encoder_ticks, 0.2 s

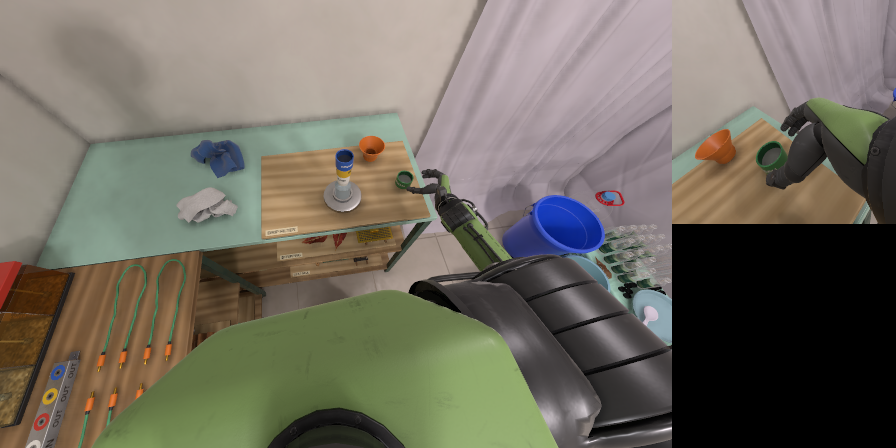R joints -16 40 96 -22 112, 501 -390 95, 70 43 -57, 52 -85 0, 70, tips 15 4 124, 24 89 125, 6 89 125, -10 40 66. Torso joints 805. Base. Camera 110 -15 719, 43 -10 -90, -22 -98 0
1869,2506,3144,1800,3317,70,15,4,124,24,89,125,6,89,125,-10,40,66,805,0,0,2048

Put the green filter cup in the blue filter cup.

1906,2471,3088,1816,3282,70,15,4,124,24,89,125,6,89,125,-10,40,66,805,0,0,2048
